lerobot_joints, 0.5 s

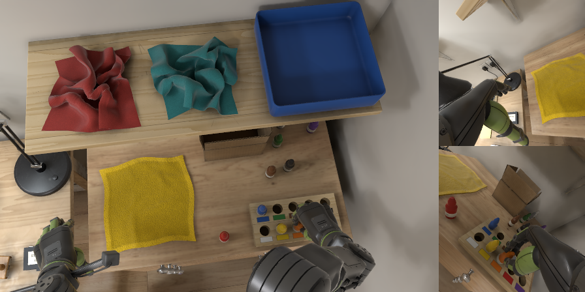R joints 140 30 114 114 -81 -55 -138, 279 -570 80, 3 0 -100, 98 -18 3, 8, tips 15 32 124, 25 54 126, 6 57 125, -10 43 56, -22 42 51. L joints 99 3 -88 92 -118 91 -92, 483 -94 178, 0 0 -100, -100 0 0, 96, tips 15 12 123, 21 -106 124, 4 -106 125, -13 -107 122, -28 -104 102. Torso joints 402. Base. Camera 283 -323 1044, 27 -17 -95, -50 -86 1
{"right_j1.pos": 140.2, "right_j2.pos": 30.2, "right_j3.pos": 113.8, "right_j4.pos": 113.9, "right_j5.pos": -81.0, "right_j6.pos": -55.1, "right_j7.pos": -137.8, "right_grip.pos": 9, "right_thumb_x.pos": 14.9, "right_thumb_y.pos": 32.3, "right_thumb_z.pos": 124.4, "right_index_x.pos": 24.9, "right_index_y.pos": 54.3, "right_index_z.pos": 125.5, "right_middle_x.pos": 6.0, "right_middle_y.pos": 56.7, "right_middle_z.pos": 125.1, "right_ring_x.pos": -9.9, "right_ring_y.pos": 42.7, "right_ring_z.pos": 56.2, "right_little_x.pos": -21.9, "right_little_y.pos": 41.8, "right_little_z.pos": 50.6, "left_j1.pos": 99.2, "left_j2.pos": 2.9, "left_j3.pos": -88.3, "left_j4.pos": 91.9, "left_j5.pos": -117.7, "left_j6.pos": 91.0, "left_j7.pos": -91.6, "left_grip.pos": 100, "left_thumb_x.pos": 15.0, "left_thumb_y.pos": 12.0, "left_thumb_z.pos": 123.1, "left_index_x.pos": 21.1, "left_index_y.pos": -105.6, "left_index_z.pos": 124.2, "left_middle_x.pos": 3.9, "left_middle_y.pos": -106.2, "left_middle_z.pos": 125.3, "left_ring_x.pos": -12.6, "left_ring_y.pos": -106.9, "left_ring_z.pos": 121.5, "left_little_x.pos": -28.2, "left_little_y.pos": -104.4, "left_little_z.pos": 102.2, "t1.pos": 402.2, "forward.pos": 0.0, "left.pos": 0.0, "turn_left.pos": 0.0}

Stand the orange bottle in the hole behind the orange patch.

{"right_j1.pos": 139.1, "right_j2.pos": 31.6, "right_j3.pos": 115.1, "right_j4.pos": 113.6, "right_j5.pos": -79.4, "right_j6.pos": -54.8, "right_j7.pos": -139.6, "right_grip.pos": 0, "right_thumb_x.pos": 17.6, "right_thumb_y.pos": 46.1, "right_thumb_z.pos": 120.6, "right_index_x.pos": 20.9, "right_index_y.pos": 43.3, "right_index_z.pos": 121.5, "right_middle_x.pos": 5.7, "right_middle_y.pos": 50.9, "right_middle_z.pos": 122.3, "right_ring_x.pos": -10.0, "right_ring_y.pos": 42.6, "right_ring_z.pos": 56.0, "right_little_x.pos": -21.6, "right_little_y.pos": 41.8, "right_little_z.pos": 50.5, "left_j1.pos": 99.2, "left_j2.pos": 2.9, "left_j3.pos": -88.3, "left_j4.pos": 91.9, "left_j5.pos": -117.7, "left_j6.pos": 91.0, "left_j7.pos": -91.6, "left_grip.pos": 100, "left_thumb_x.pos": 15.0, "left_thumb_y.pos": 12.0, "left_thumb_z.pos": 123.1, "left_index_x.pos": 21.1, "left_index_y.pos": -105.6, "left_index_z.pos": 124.2, "left_middle_x.pos": 3.9, "left_middle_y.pos": -106.2, "left_middle_z.pos": 125.3, "left_ring_x.pos": -12.6, "left_ring_y.pos": -106.9, "left_ring_z.pos": 121.5, "left_little_x.pos": -28.2, "left_little_y.pos": -104.4, "left_little_z.pos": 102.2, "t1.pos": 402.2, "forward.pos": 0.0, "left.pos": 0.0, "turn_left.pos": 0.0}
